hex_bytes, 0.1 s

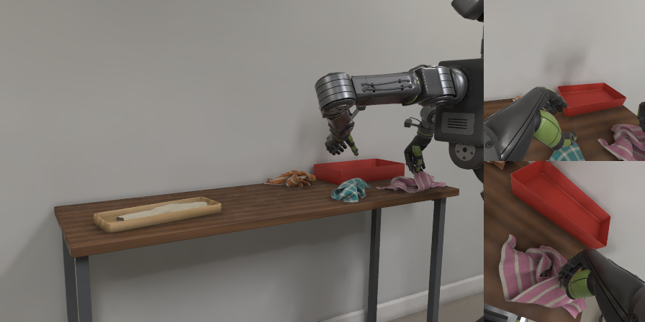R 672 309 1715, 11 96 -27, -36 29 89, 0, tips 16 45 121, 21 56 125, 4 54 124, -13 52 122, -28 53 109. L 386 215 1616, 56 70 45, 47 18 -87, 51, tips 15 -14 124, 21 -80 125, 4 -80 125, -13 -80 122, -28 -82 109. Base. Camera 376, 0 16 99, 100 0 0

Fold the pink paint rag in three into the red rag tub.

7FC7FB7E77F27F9802FFF80080080080080080080080080080080080080080080080080080080080080078D800800800800800800800800800800800800800800800800800800
